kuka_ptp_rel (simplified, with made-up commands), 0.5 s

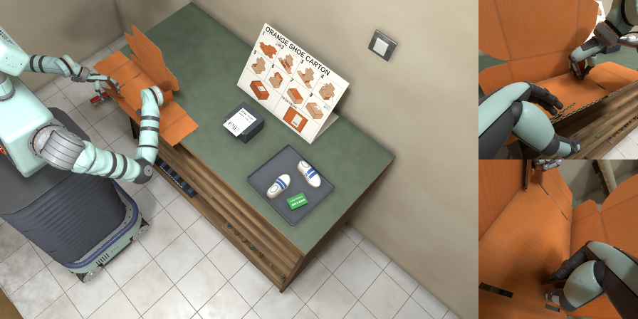R joints 34 25 -30 99 62 -79 -4, 506 -78 14, 23 -9 -97, 42 91 2, 0, tips 9 24 103, 17 33 102, 4 34 103. L joints 17 45 -39 127 48 -54 79, 372 63 47, -11 -66 -74, -99 17 0, 49, tips 13 -9 104, 18 -70 105, 4 -70 106. Torso joints 245. Base. Camera -51 -1024 1503, 36 31 -88, 70 -71 4

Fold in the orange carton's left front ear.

R: PTP_REL {A1 0.22, A2 0.06, A3 0.05, A4 0.13, A5 0.22, A6 -0.33, A7 0.27}
R: GRIP(0.4)
L: PTP_REL {A1 0.31, A2 0.45, A3 0.81, A4 -0.78, A5 0.73, A6 0.88, A7 0.07}
